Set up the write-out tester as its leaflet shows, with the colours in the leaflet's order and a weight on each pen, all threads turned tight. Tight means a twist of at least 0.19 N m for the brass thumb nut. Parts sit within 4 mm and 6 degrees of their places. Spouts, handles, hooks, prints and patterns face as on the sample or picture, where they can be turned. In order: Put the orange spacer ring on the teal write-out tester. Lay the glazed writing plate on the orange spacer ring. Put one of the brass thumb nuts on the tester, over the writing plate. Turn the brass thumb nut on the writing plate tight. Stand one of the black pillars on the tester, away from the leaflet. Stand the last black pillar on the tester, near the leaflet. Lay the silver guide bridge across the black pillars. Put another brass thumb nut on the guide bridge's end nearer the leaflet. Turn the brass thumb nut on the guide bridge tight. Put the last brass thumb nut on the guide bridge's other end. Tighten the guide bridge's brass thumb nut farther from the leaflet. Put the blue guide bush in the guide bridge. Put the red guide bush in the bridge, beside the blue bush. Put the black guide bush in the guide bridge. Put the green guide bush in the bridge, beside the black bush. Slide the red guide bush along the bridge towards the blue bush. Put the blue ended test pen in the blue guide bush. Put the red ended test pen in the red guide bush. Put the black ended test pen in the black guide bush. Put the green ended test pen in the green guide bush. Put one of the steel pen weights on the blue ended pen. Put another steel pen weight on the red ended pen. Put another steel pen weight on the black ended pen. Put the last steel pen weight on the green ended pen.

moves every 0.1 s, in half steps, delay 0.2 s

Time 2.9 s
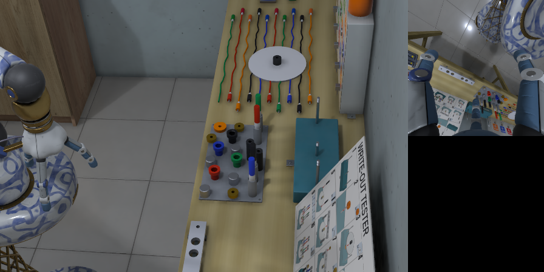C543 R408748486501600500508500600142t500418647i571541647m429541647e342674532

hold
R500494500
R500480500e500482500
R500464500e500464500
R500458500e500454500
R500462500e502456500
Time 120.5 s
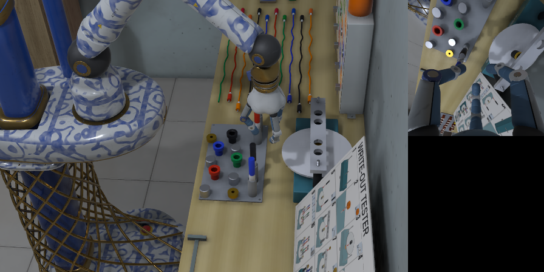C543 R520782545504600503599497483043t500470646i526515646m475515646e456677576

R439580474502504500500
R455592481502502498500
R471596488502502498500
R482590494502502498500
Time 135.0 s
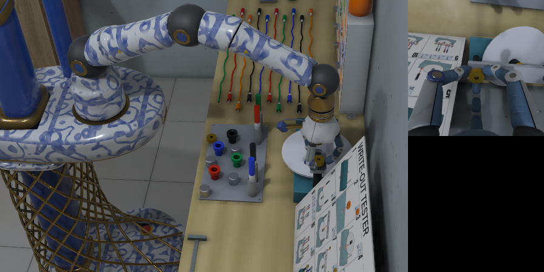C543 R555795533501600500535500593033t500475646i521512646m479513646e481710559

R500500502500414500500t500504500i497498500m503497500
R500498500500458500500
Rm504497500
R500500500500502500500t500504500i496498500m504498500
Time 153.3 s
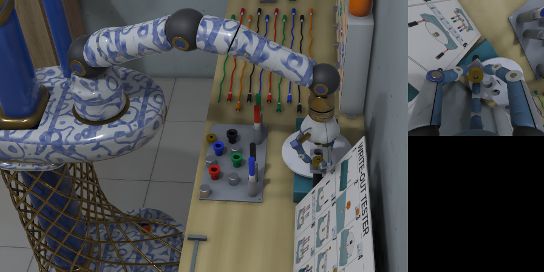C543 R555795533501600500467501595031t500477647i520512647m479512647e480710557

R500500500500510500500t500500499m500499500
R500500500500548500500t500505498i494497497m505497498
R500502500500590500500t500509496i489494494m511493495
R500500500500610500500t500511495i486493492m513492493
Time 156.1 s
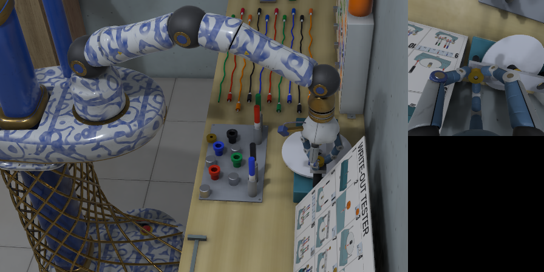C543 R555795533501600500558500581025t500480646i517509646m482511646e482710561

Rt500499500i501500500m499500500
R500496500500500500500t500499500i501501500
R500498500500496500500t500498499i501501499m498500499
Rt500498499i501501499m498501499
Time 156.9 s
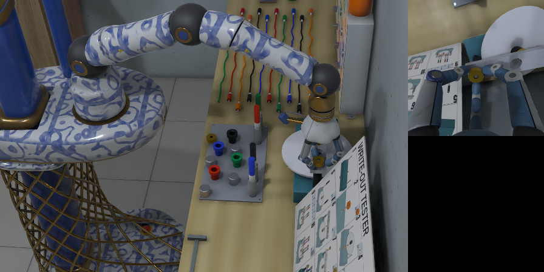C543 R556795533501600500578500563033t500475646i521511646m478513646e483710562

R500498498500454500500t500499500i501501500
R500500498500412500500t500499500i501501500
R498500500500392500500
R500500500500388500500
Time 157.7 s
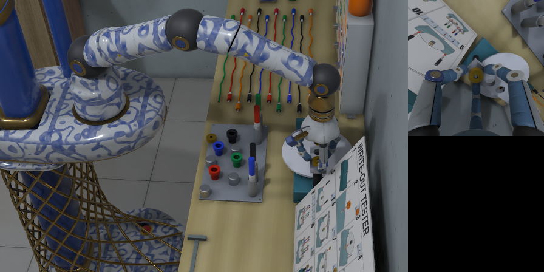C543 R556794533501600499475501597036t500474646i522513646m478513646e480710557

R500502500t500505500i496498500m503498501
R498500500500510500500t500505500i496498500m503498500
R498500500500548500500t500499500i496498500m503498500
R500500500500590500500t500501499i499499499m501499499
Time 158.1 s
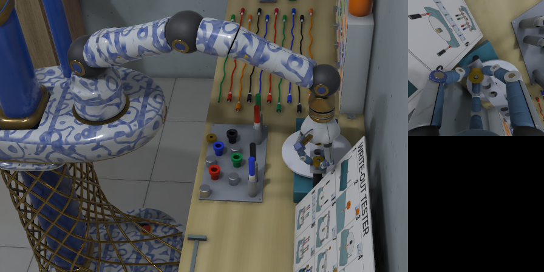C543 R555795533501600500469501595027t500479647i518511647m481511647e480711556

R500500500500610500500t500506497i495497497m506496497
R500500500500614500500t500511496i490495495m511493495
R500500500500614500500t500512495i486493493m513491493e509496525
R500498500500604500500t500508497i490495496m510493496
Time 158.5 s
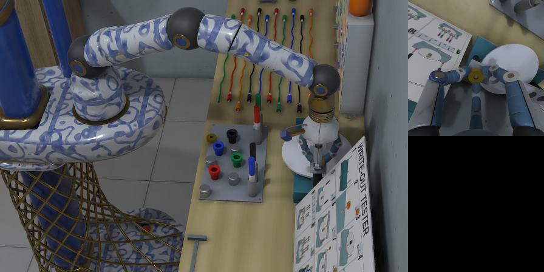C543 R555795533501600500540500591025t500480646i518510646m482511646e482710560

R500496500500564500500t500502499i497498499m503498499
Rt500499500i501500500m499501500
R500496500500500500500t500498500i501501500m498501500
R500496500500488500500t500498500i501501500m498501500
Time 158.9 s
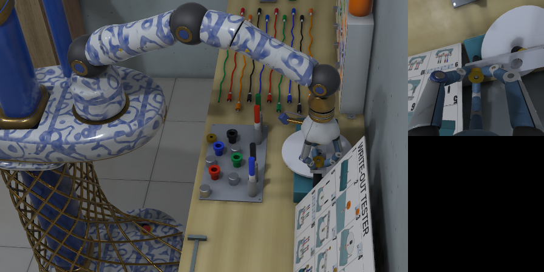C543 R555795533501600500579500561027t500479646i519510647m482512646e483710563

R500498500500450500500t500497500i502501500m497501500
R500500500500410500500t500497500i503501500
R500500500500392500500t500497500i503502500
R500500500500388500500t500498500
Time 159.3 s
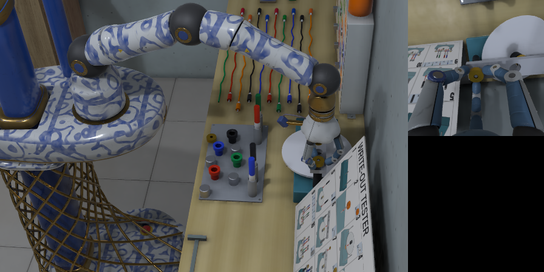C543 R556795533500600500553500585032t500476647i521511647m479513646e482710561

R498500500500388500500m499500500
R498500500500396500500t500503500i497499500m502498500
R500500500500436500500t500505500i495498500m504497500
R500502500t500505500
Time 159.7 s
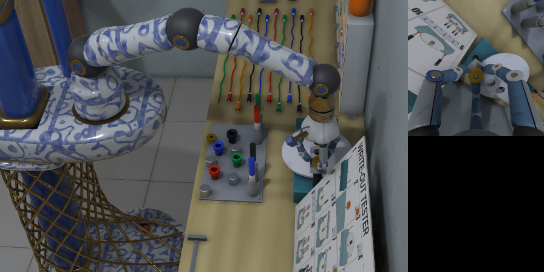C543 R555795533500600500475501597035t500475647i522513647m478513647e481710557

Rt500505500i496497500m504497500
R500502500500510500500t500501500i496497500m500499500
R500502500500548500500i499499500m501499500
R500500500500590500500t500505498i494497497m506496497
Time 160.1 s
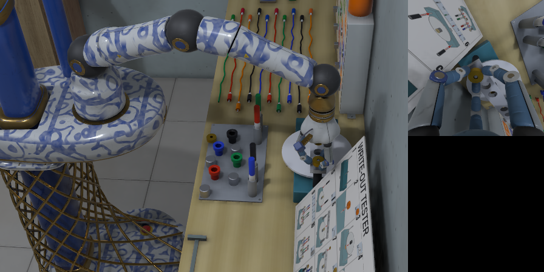C543 R555795533500600500468501595026t500479647i518510647m481511647e481710557

R500500500500610500500t500510496i489495494m512493494
R500500500500614500500t500512495i486493493m515491493
R500500500500614500500m514491493
R500498500500604500500t500508496i489495495m510493495
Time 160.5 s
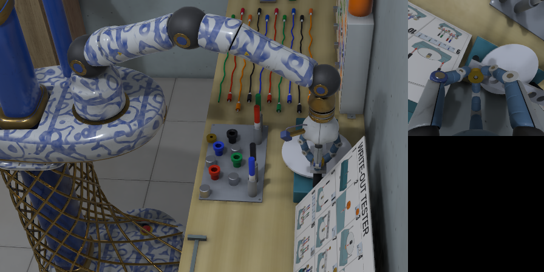C543 R555795533500600500540500592024t500480646i517509646m482511646e482710560

R500496500500564500500t500503499i496498499m503498499
Rt500499500i501500500m499500500
R500496498500500500500t500499500i501501500m499501500
R500496498500496500500t500498500i501501500m498501500
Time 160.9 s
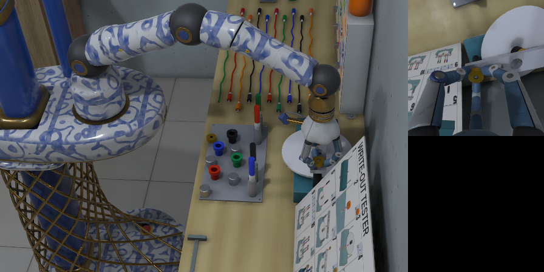C543 R556795533500600500579500562026t500479647i518509647m482512647e483710562

Rt500498500i501501500m498501500
R500498500500498500500t500496500i503502499m496502500
Rm498501500
hold
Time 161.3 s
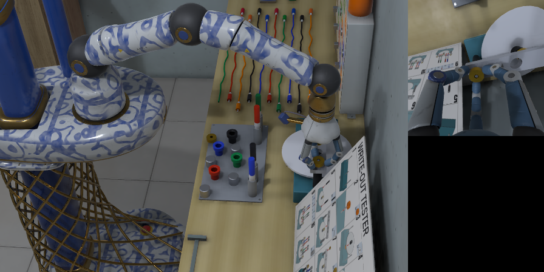C543 R556794533500600500578500563032t500476647i521511647m479513647e483710562

R498500500500492500500t500499500i501501500m499500500
R498500500500454500500t500499500i501501500
R500500500500414500500
R500500500500394500500
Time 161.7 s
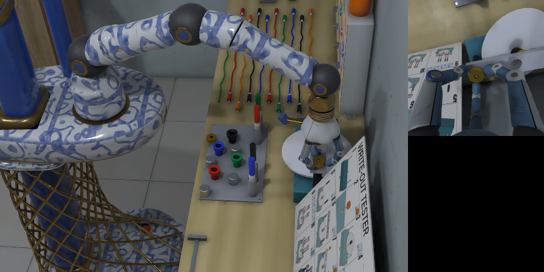C543 R555794533500600500568500573036t500474647i523512646m478514647e482710561

R500500500500388500500
R500500502500388500500
R500500500500396500500t500503500i498499500m503498500
R500502500500436500500t500505500i496498500m505497500
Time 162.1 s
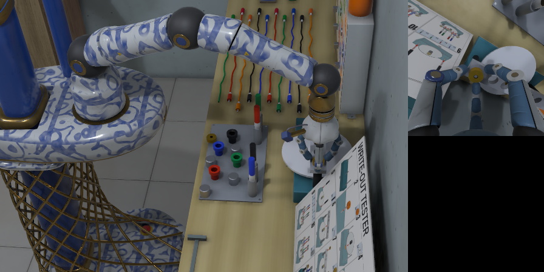C543 R555795533500600500494500600037t500474647i523513646m477514647e481710558

Rt500505500
R498502500t500505500i496498500m505497500
R498502500500510500500t500503500i496498501m500499500
R500502500500548500500t500500499i496498500
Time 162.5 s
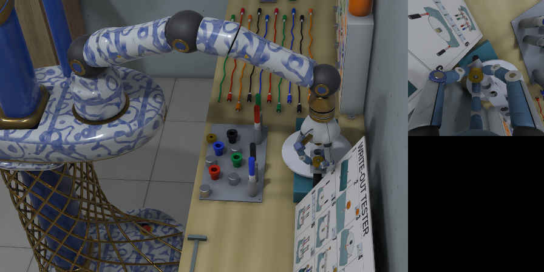C543 R556795533500600500466501594028t500478647i519511646m481511647e480711556

R500500500500588500500t500500499i498499500
R500500500500608500500t500506498i495498498m508495497
R500500500500614500500t500510497i490496495m513492494
R500500500500614500500t500513495i486493492m516490492
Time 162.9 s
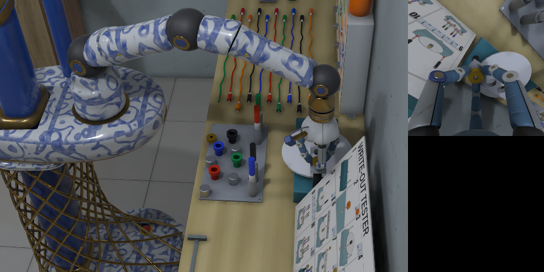C543 R555795533500600500520500598026t500479646i518509647m481511647e481710559

R500498500500606500500t500509497i489495495m512492495
R500496500500564500500t500502499i497498499m503497499
R500494500t500498500i501500500m499500500
R500494500500500500500t500498500i501501500m498501500
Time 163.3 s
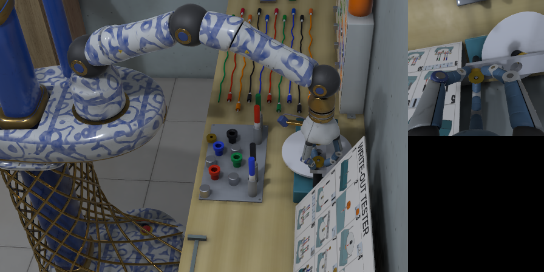C543 R555795533500600500578500562025t500480647i518509647m482512647e483710562

R500496500500488500500t500498500i501502500m498501500
R500498500500450500500t500498500i502502500m497501500
R500500500500412500500t500496500i504503500m496502500
R500500500500392500500m497501500
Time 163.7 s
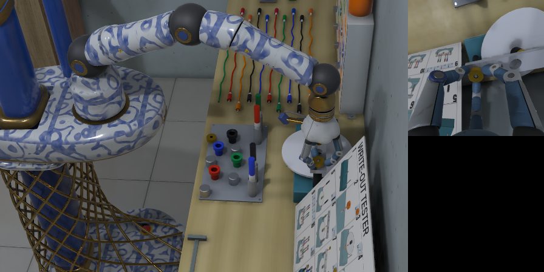C543 R555794533500600500568500573030t500477647i520510647m480513647e482710561

R498500500500388500500m498500499e494500489
R500500500500388500500
R500500500500396500500t500504500i496499500m504497500
R500502500500436500500t500506500i495498500m505497500
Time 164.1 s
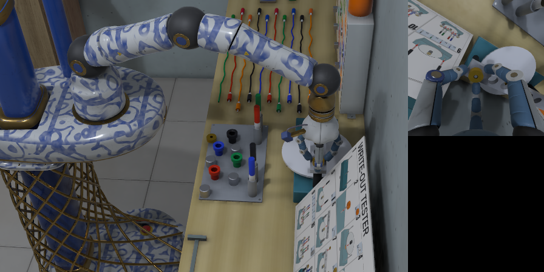C543 R555795533500600500494500600037t500474647i523513647m477513647e481710558

R500504500t500506500i495498500
Rt500506500i495497500m505497500
R498500500500510500500t500500499i495497500m501499500
R498500500500548500500t500503499i497498499m503498499
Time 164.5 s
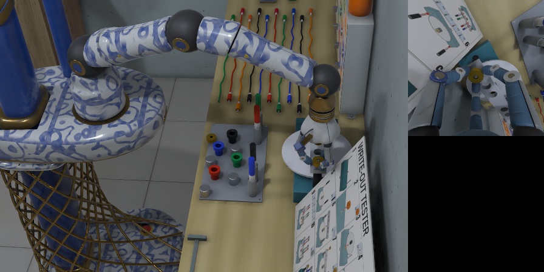C543 R556795533500600499466501594027t500479647i519511647m481511647e481711557

R500502500500590500500t500507497i492496496m509495496
R500500500500610500500t500512495i488494493m514492493
R500500500500614500500t500512495i486493492m515490492
R500500500500614500500m514490492
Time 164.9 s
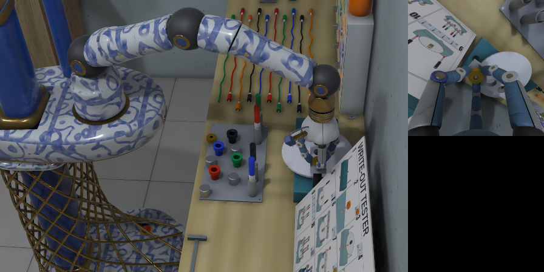C543 R555795533500600500520500598024t500480647i517509647m482511647e482710559

R500498500500604500500t500509497i489495495m510492495
R500496500500564500500t500503499i496498499m503497499
R500494500t500499500i501500500m499500500
R500496500500500500500t500499500i501501500m499501500
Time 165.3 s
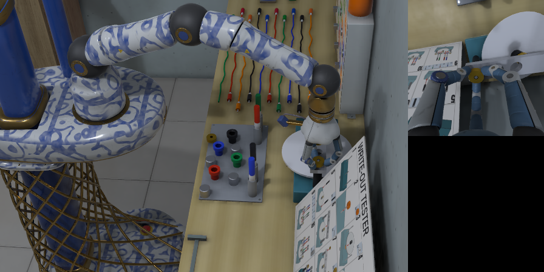C543 R555795533500600500578500562025t500480647i518509647m482511647e483710562

R500496500500494500500t500498500i501501500m498501500
Rt500498499i501501499
Rt500495499i504503499m496502499
hold
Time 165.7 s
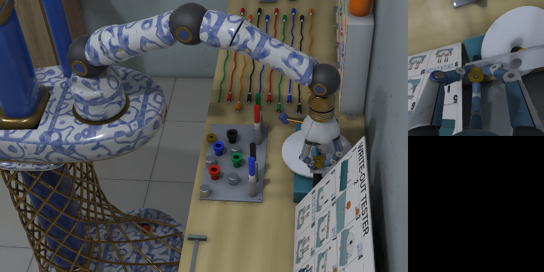C543 R556794533501600500577500563029t500478647i520511647m480513647e483710562

Ri503502500m497501500
R498500500500492500500m499500500
R500500500500454500500
R500500500500414500500m500499500
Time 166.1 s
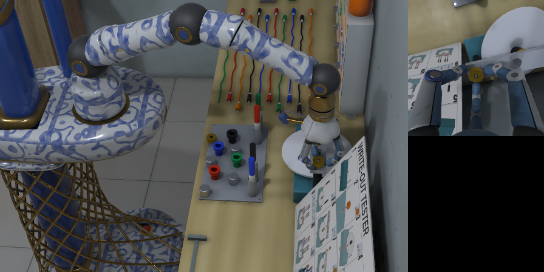C543 R555794533500600500576500565037t500473646i523513646m477514647e483710562

R500502500500394500500
R500500500500390500500
R500500500500388500500
R500500500500396500500t500502500i498499500m502499500
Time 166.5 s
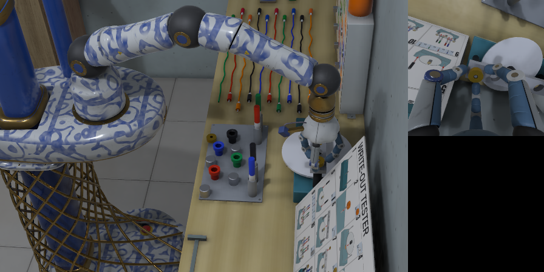C543 R555795533500600500515500599037t500473646i523513646m477513647e481710559

R500502500500434500500t500504500i496498500m504498500
Rm504498500
R500502500t500504500i496498500m504498500
R498500500500512498500t500504500i496498500m504497500
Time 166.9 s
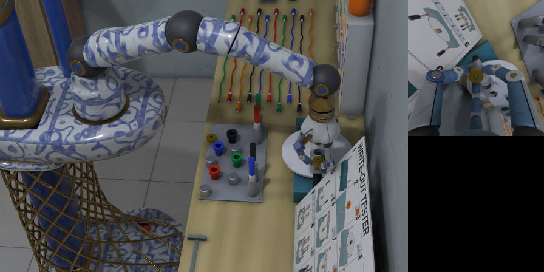C543 R556795533500600500466501594031t500477646i520511646m480512647e481711557

R498500500500550500500t500504500i496498500m501500500
R500500500500590500500t500501499i497499499m504498498
R500502500500608500500t500505497i493496496m509494495
R500500500500612500500t500509496i488494494m513490493
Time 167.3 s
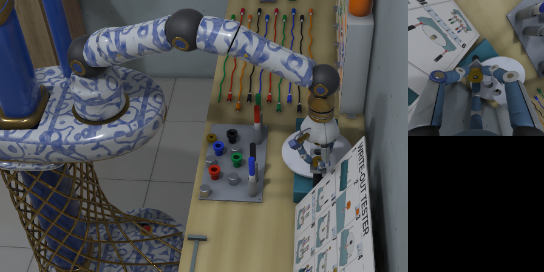C543 R555795533501600500500500600026t500479647i518510647m481512647e481710558

R500500498500614500500t500510496i487494493m513490493
R500498500500606500500t500507497i491496495m510493495
R498496500500564500500t500502499i497499499m503498499
R498494498t500499500i501500500m499500500
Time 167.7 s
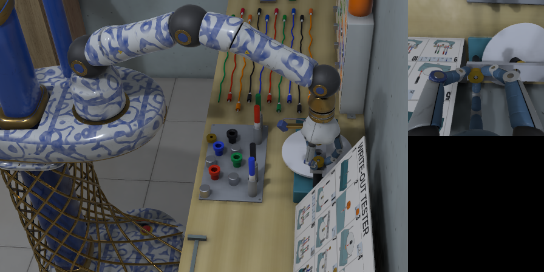C543 R556795533501600500573500569024t500480646i517509646m483511646e483710562

R498494498500500500500t500498500i501501500m498501500
R500496500500490500500t500497500i501501500m498500500
R500498500500462500500t500497500i501501500m498501500
R500500500500430500500i502501500
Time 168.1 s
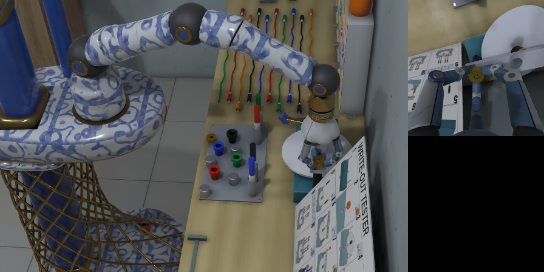C543 R555795533501600500577500564029t500478646i519511646m481513647e483710562

R500500500500416500500
R500500500500414500500i502501500m499500500
R500500500500414500500t500499501i502501500m498500500
R500500500500420500500t500501501i498499500m502497500
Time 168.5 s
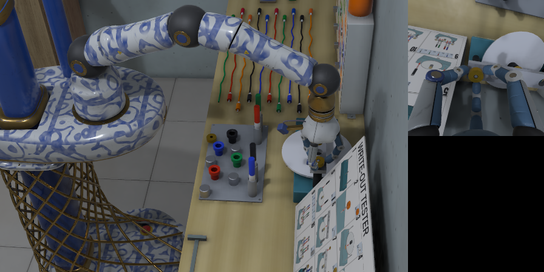C543 R555795533501600500531500595033t500476646i521512646m479513647e481710559

R500502500500450500500t500504501i496498500m504497500
R500504500t500505500
Rt500506500i496498500m505497500
R498500500500508500500t500501500i496498500m501500500
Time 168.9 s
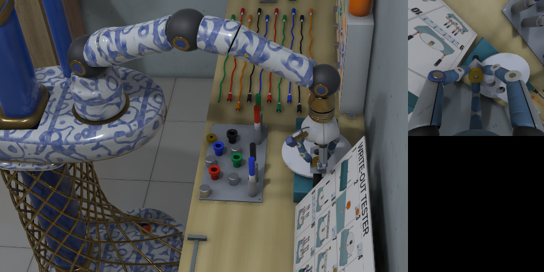C543 R556795533501600500493500600028t500478647i519511646m481511647e481711557

R498500500500540500500t500503499i496498499m505497498
R500500500500570500500t500507497i492495496m510494495
R500500500500584500500t500512494i487493493m515491492
R500500500500588500500
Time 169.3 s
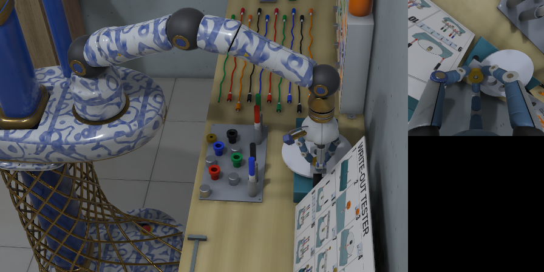C543 R556795533501600500520500598025t500479647i518510647m482511647e481710559

R500500500500588500500i487494493
R500500500500582500500m513491493
R498498500500552500500
R498498500500520500500
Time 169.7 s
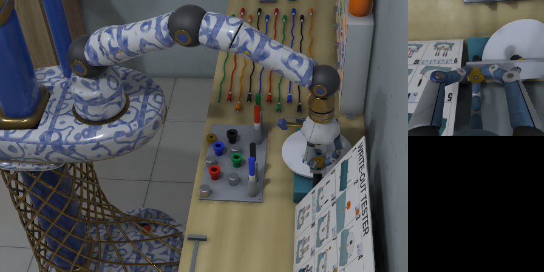C543 R556795533501600500574500567024t500481646i518509646m483511646e482710562

Rt500509497i489495495m511492495
Rt500507498i491496496m509493496
Rt500505498i493497497m507495497
R500496500500498500500t500502499i498499499m503498499
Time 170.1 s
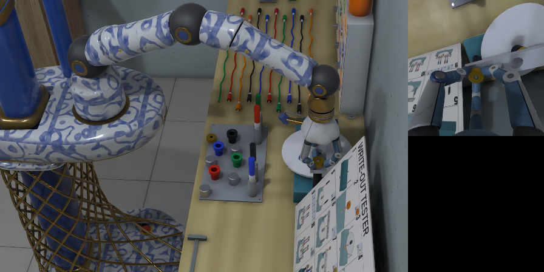C543 R555795533501600500580499560024t500480647i517510646m482511647e482710562

R500494500500496500500t500500499i501500500m500500499
R500496500500494500500t500499500i501500500m499501500
R500496500500488500500t500499500i501501500e503500505
R500498500500452500500t500498500i502501500m498501500
R500500500500412500500t500496499i503502499m497502499
